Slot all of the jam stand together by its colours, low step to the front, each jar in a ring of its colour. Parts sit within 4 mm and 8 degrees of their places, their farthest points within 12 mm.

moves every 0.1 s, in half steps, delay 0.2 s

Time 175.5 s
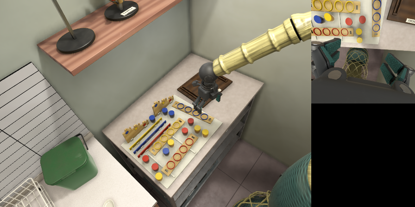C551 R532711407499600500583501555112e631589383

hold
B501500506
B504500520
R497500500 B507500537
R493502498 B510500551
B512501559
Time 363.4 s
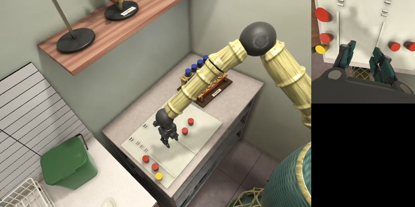C551 R477747376500600501576500565050e571614400

R451510401e449522449
R452516405e449522444
R455522406e448524439
R462528419499500501500e453528448
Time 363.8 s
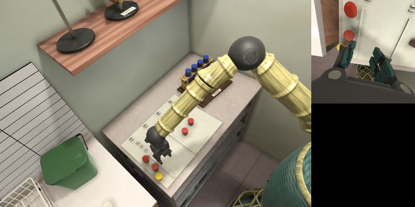C551 R467749354500600501576500565050e559618387

R471536440
R483540467
R494532487
R499520496
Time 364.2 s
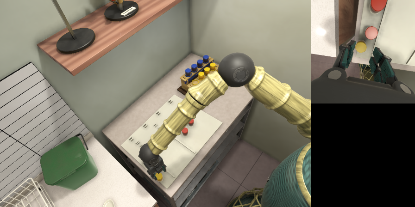C551 R459757338500600500576500565050e548624375

R500508500
R501502501
hold
hold
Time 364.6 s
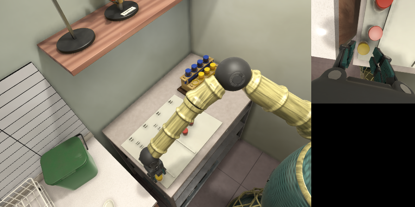C551 R459760337500600500576500565050e545627373

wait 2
R500500500
hold
R501500501
hold
R500500500
hold
R500502500
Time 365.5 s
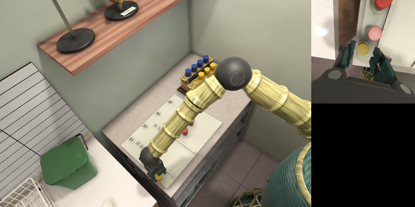C551 R459760337499600500576501565050e546627374

R500510500
R500520500
R500530500
R501536501
R501534499e488524511
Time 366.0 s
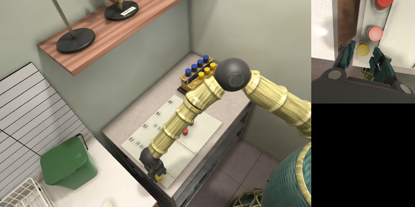C551 R459763337499600500576501565050e545628373

R501524499e491522519
R501512501
hold
R500500497
